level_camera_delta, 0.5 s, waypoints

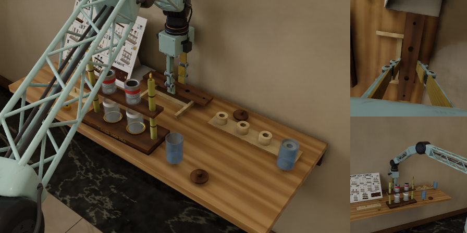R 4 907 1337, 0 100 0, 62 0 79, 57. Base. Camera 957, 0 63 78, 100 0 0

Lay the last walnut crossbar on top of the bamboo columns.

R507352461499498500490 B500500500
